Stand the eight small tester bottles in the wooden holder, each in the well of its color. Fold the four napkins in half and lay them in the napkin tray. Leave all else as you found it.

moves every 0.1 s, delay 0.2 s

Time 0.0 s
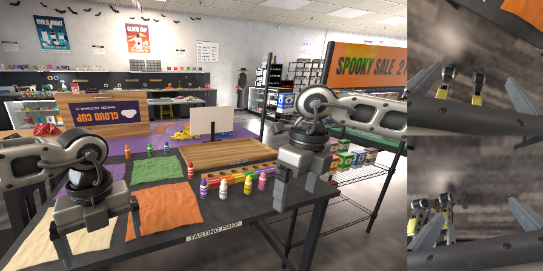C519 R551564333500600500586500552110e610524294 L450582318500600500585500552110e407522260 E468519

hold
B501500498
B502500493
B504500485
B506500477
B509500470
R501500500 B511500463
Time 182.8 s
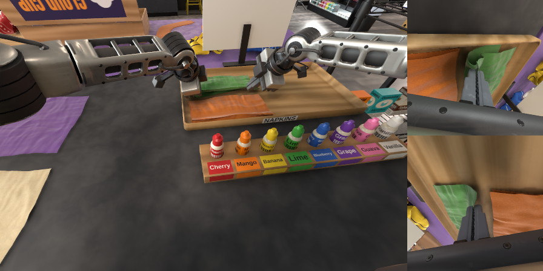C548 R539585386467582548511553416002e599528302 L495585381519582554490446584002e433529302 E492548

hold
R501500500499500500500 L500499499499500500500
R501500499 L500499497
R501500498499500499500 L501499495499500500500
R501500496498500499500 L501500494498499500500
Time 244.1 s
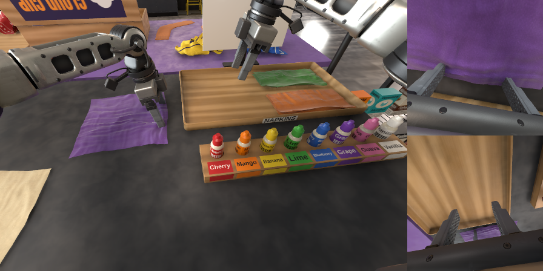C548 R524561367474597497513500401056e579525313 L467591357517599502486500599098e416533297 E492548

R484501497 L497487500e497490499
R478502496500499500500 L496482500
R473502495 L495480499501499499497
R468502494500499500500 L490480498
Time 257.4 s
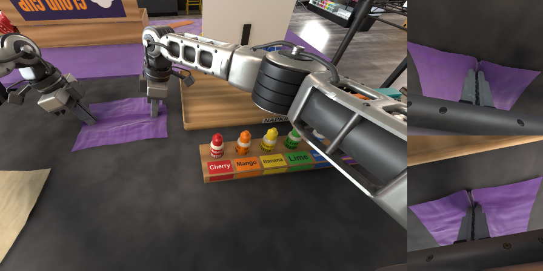C548 R461590356475597495519500402002e531536313 L417590348525597505481500598003e386534275 E492548

R500489500 L500489499
R500487500 L500487500e499491499
R500485500 L500485500
R500483500 L500483500
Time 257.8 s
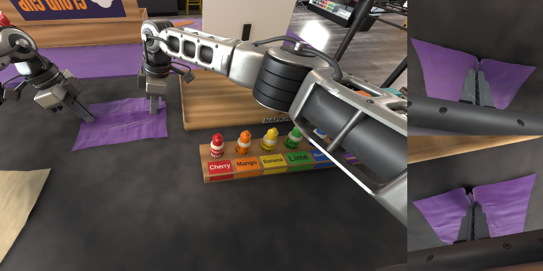C548 R461586356475597495519500402002e531534314 L417586348525597505481500598003e385532275 E492548

R500481500 L500481500
R500479500 L500479501
R501478500 L500478501
R501478500 L501478501
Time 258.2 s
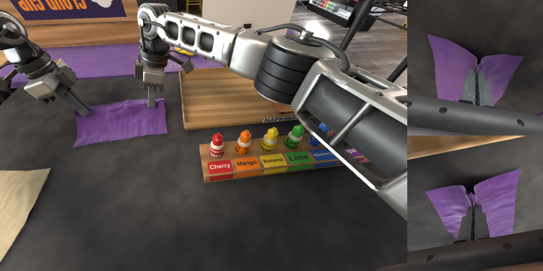C548 R461578356475597495519500402002e531530314 L417578348525597505481499598003e386528275 E492548

R501478501501500500500 L501478501501500500500
R501478501 L501478501
R501478501501500500500 L501477501
R501478501501501500500 L501477501501501500500
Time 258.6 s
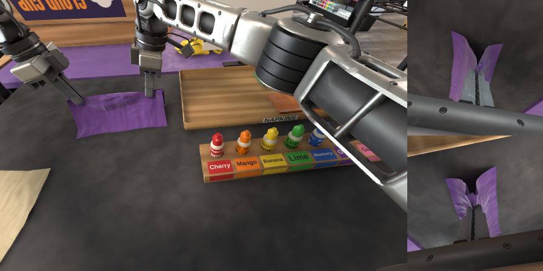C548 R461568357475597496519501402002e531525314 L417568348525597506481499598003e386525276 E492548

R502478501501501501500 L501478502
R501480501501500501500 L501481501501500501500
R501483501501500500500 L501483501
R500488500 L501488500
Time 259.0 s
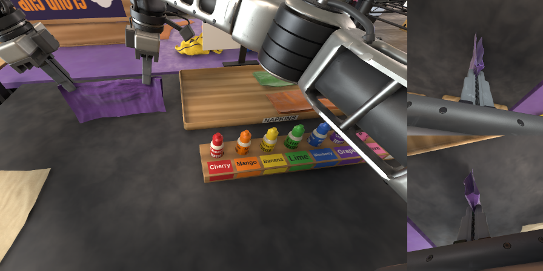C548 R462559357474596498518503402002e531520313 L418559349525596507482497598003e387521277 E492548

R500492500 L500492501
hold
R500499500 L500499500
hold
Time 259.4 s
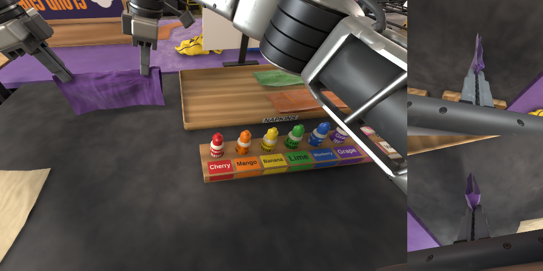C548 R462555357474597498518503402002e530518313 L418555349525597508482497598003e388519277 E492548

hold
hold
hold
hold
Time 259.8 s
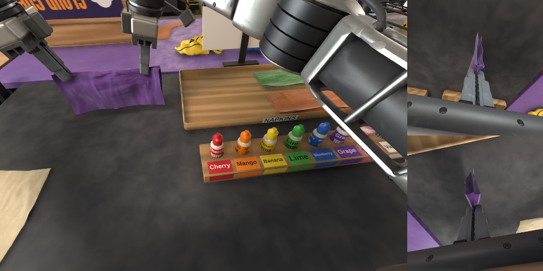C548 R462555357474597498518503402002e530518313 L418555349525597508482497598003e388519277 E492548

hold
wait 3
R502500501501500500500 L501500501501500500500
R504499502 L503499502
R506499503502500501500 L506499503502501500500
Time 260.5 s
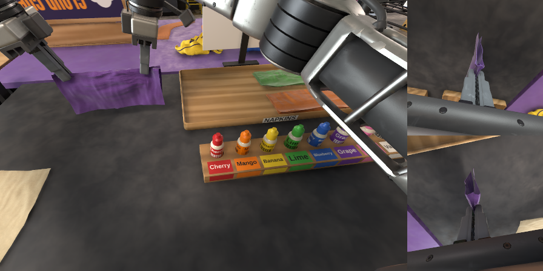C548 R462555357474597498518503402002e531518313 L418555349525597508482497598003e388519277 E492548

R508498505502500501500 L508498505503501500500
R510498506503500501500 L510498507504500501500
R513497507504501500500 L513497508504500501500
R516497509505501500500 L516496509505501501500
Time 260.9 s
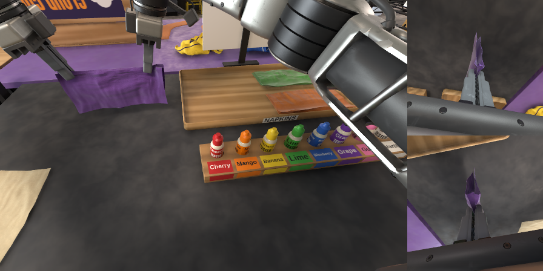C548 R465554359473596501518506402002e535518314 L421554351525596511483493598003e389519278 E492548

R518496511505500501500 L518496511506501501500
R520495512506500502500 L520496513506500501500
R523495513507501502500 L523495514507500501500
R526496515508501501500 L526495516508501501500
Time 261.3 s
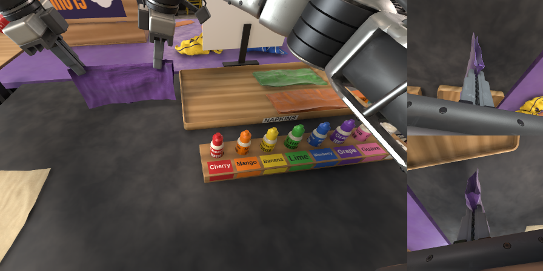C548 R472553363472596509517514402002e544518316 L427553355523596518483486598003e391518280 E492548

R527497517509501501500 L527496517509501502500
R528498518509500501500 L528498519509501502500e513496511
R530499519508500501500 L529499520508500501500e514495510
R530500519508501501500 L530500520508500501500
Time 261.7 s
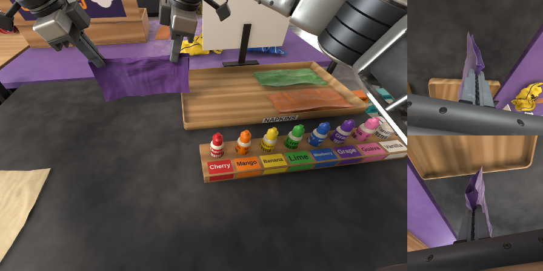C548 R483551369470593521515526405002e557518316 L439551362521593529485474595003e396517284 E492548

R530501520508501501500 L530501521508501501500
R530501520508501501500 L529501521509501501500
R530501520508501502500 L529501521509500501500
R530500520508501502500 L529500520509500501500
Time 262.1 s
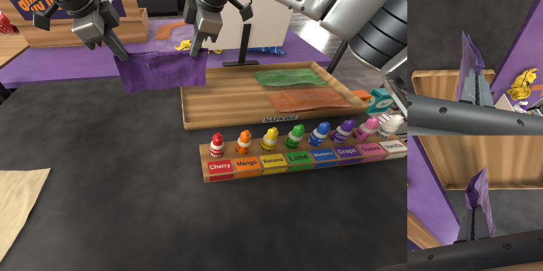C548 R495551377469590532514537408002e568520315 L451551371520590539486463592003e404517290 E492548

R530500520509500501500 L529500520508501501500
R529501520509500501500 L529501520508501501500
R530501519508501501500 L530501521508501501500
R530500520508501501500 L530500521509500501500
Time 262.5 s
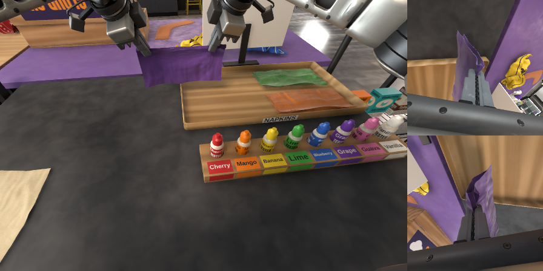C548 R508551386468584543513549414002e577523313 L464551379519585550487452587003e413517295 E492548

R529500520508501501500 L529500520509500501500
R528501519508501501500 L527500519508501502500
R527501517508501501500 L526501518507501501500
R525501516507500501500 L524501517507500501500
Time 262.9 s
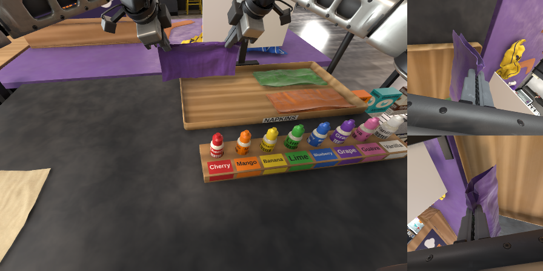C548 R521551394467578553511559420002e584525310 L476551388518578560489441580003e424518299 E492548

R522503516506500501500 L522502516507500501500
R518504516506500501500 L519504515506500501500
R516505515506501501500 L516505515505500501500
R514505513505501501500 L514505513505500501500
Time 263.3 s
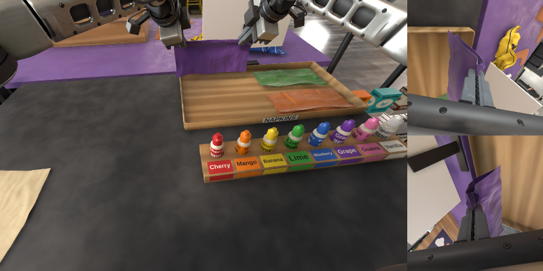C548 R531552401466572560510566426002e588528309 L486552395517572567491434574003e434519301 E492548

R512505511504500501500 L512505511505500500500
R508506508503500500500 L508506508504500500500
R505508505502500500500 L505508506
R502508502502500500500 L503508502502500500500
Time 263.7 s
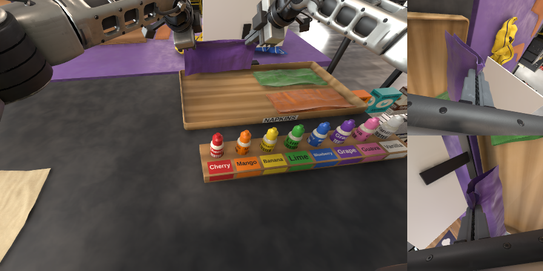C548 R536555406465568565509571430002e590531308 L492555400517568572491429569003e441522302 E492548

R501508500 L501508501
R500506500 L499505500
R500504500 L499503500
L500502500
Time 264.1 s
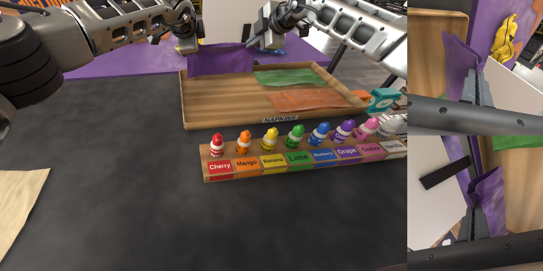C548 R537558407466566567509573432002e590532307 L493558401517566573491427568003e442524302 E492548

L500501500
hold
hold
hold
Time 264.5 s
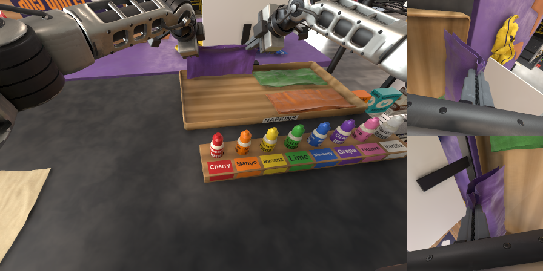C548 R537559407466566567509573432002e590532307 L493559401517566573491427568003e442524302 E492548

hold
hold
hold
hold
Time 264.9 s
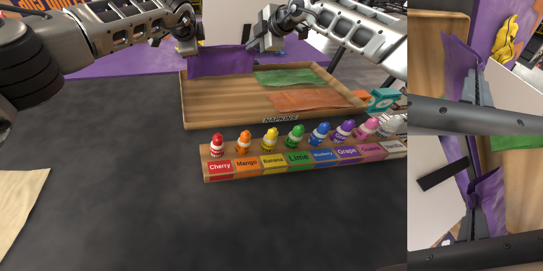C548 R537559407465566566509573432002e590532307 L493558401517566573491427568003e442524302 E492548

hold
hold
hold
hold
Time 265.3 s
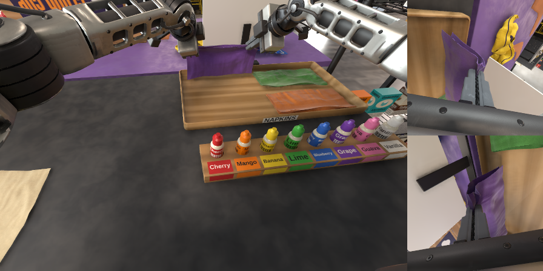C548 R537559407465566567509573432002e590532307 L493558401517566573491427568003e442524302 E492548

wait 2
R500501499 L500501499
R500502498 L500502497
R501504496499500500500 L501504495499500500500
R501505493498500500500 L501505494498500500500
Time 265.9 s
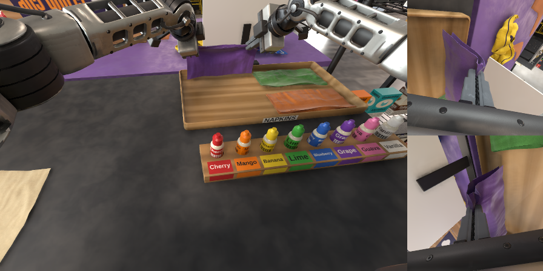C548 R537559406466566567509573432002e591533307 L493559401517566573491427568003e441524302 E492548

R501507491497500500500 L501507492497500500500
R502508489497500500500 L501508489496500500500
R502510487496500499500 L502510487496500499500
R502511486495500499500 L502511486496500499500
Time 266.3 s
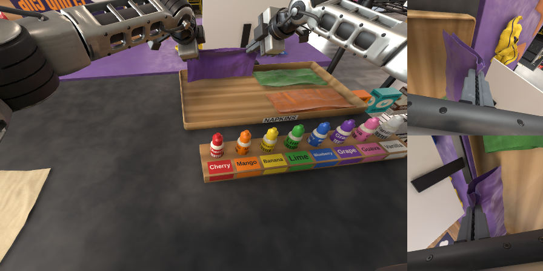C548 R538562403466569564509570429002e593533306 L493562397517569570491430571003e439524302 E492548

R502511486495500499500 L502512485496500500500
R502511485496500500500 L501511485496500500500
R502511485497500500500 L502511485496500499500
R502511485497500499500 L502511485496500499500
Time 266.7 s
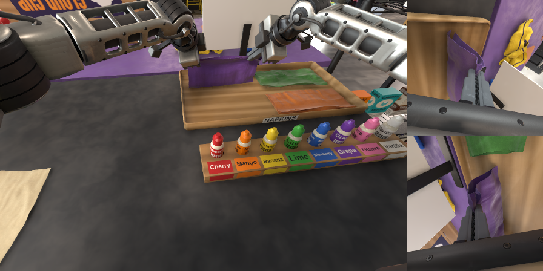C548 R539566398466573560509566425002e596534304 L494566392517572567490434574003e435525302 E492548

R502511485496500499500 L502511486496500500500
R502511485496500500500 L502510486496500500500
R502511485496500500500 L502510485496500499500
R502510485496499499500 L502511485496500499500
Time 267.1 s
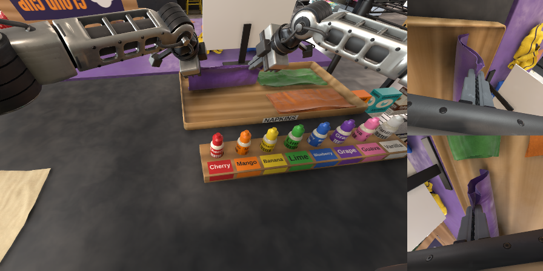C548 R539570391467576556510562422002e599535301 L495570386518576563490438578003e432526302 E492548

R502510485497499499500 L502511485
R502511486498500500500e509499492 L502511485498500500500
R502511486498500500500 L502511485498500500500
R502510485498500500500 L502511486498500500500
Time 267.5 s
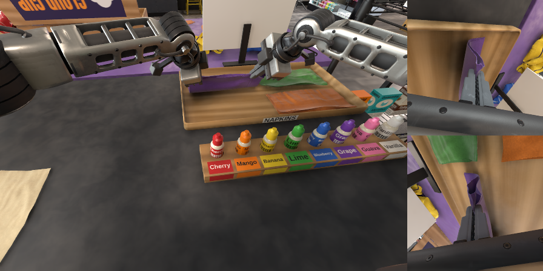C548 R540575385467579552511558419002e603536298 L496575379518578560489441580003e429527301 E492548

R502511485498500500500 L502511486498500500500
R502510486498500500500 L502510485498500500500
R502509486498500500500 L501510485498500500500
R502510485498500500500 L502509485498500500500
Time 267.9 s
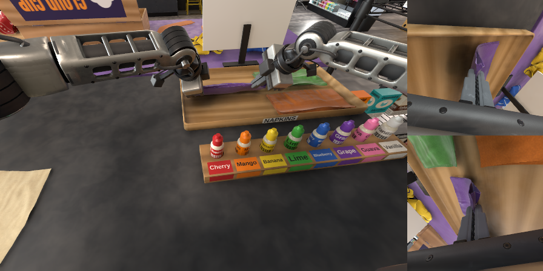C548 R541580379467580550511556418002e606537295 L497580373518580557489444582003e427529301 E492548

R502509485 L502509486498500499500
R502507486499500499500 L502508487
R501506488499500499500 L501506488499500500500
R501506490499500500500 L501505489
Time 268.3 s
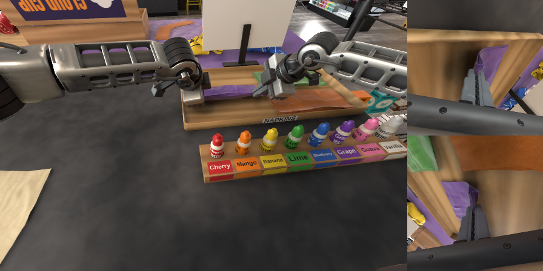C548 R542583372467581549510554417002e609537292 L497584367519581555489446583003e425530300 E492548

R501504492 L501504491
R501503494499500500500 L501503494499500500500
R501502495 L501502496
L501501497
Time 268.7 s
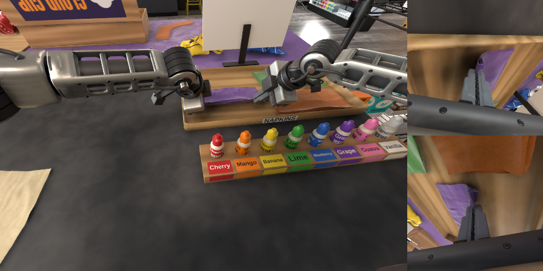C548 R542586368468582548511553416002e610538290 L498586363519582555489446584003e424531300 E492548

hold
R500500500
hold
L500500500
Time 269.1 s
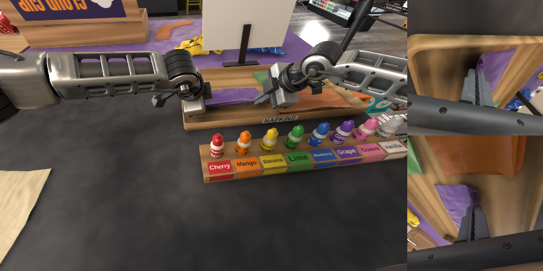C548 R542586367468582547511553416002e611538290 L498586361519582554489447584003e424531300 E492548

R500500500500500500516 L500500500500500500515
hold
hold
hold
hold
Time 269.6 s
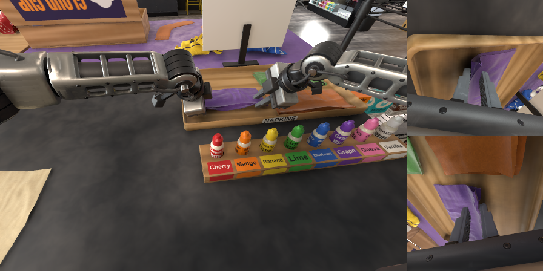C548 R542586367468582547511553416018e611538290 L498586362519582554489447584018e424531300 E492548

hold
R500499499 L500499499
R500497498 L500497498500500500503
R500494496 L500495497
R501492495500500500504 L501493495500500500505
R501490493 L501490493
R502488492 L501488492500500500507
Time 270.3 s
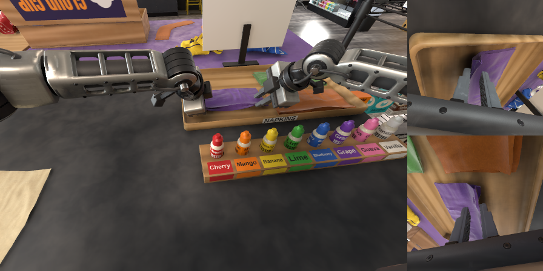C548 R543584366468582547511553416022e611537289 L498584360519582554489447584018e423530300 E492548

R501489492 L501488493
R501491494 L500491494
R500495497 L500495496
R500498499500500500503
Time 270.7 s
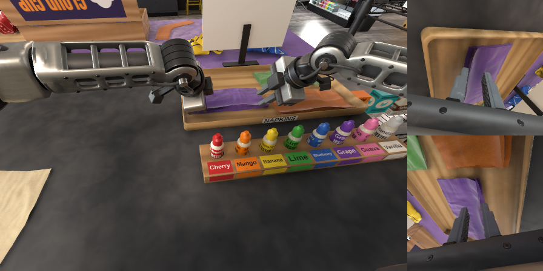C548 R543580363468582547511553416022e613535287 L498579357519582554489447584025e422527299 E492548

L501500500
hold
hold
hold
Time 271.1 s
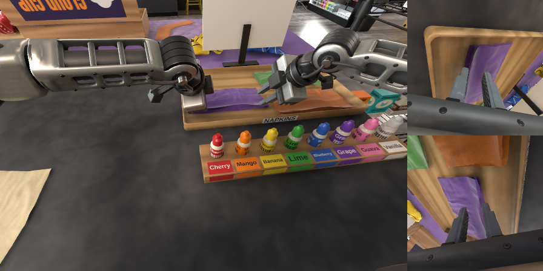C548 R543579362468582547511553416025e613535287 L499579357519582554489447584025e422527299 E492548

R500499501500500499500 L499498500499500500500
R499498501500499498500 L497496499497500500503
R498497501500498496500 L494493499494500500500
R499497502500497493505 L491491498492500500500
R499496503500497491500 L489486498489500499500
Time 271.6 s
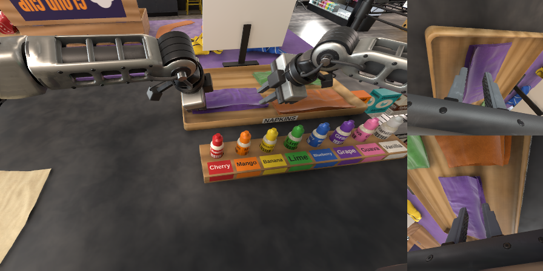C548 R543578363470583547514552416025e612535288 L497577356519584550489451586028e421526299 E492548

R497494504500496490505 L487483496487499499506
R497493504500495488500 L485481495485499500500
R497492505500495486504 L484479495483500500503
R496492505500494485500 L483477495482500499500
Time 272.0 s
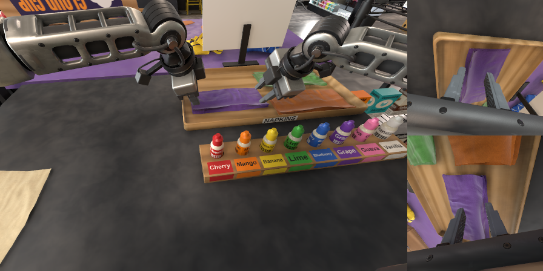C548 R542576364479587545526550417035e608533293 L492571355519592534488467594034e420522298 E492548

R496491505501494485505 L482479493482499499505
R497491506501494485500 L480482489484499499500
R496491506500494485504e482487515 L477487485486500500505e497497500
R496491506500494485500 L472493481491500500500e479496491
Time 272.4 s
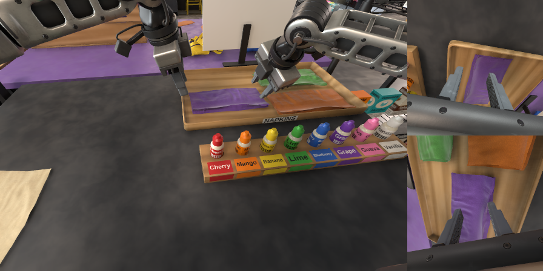C548 R540572366495589545543542421044e601530300 L484562352521597510487492599042e420519298 E492548

R496492505500494485505 L469498477497500500506
R495494506501493486500 L466502474
R493496507501491488506 L465506472500500501505
R492499508502488491500 L464507471
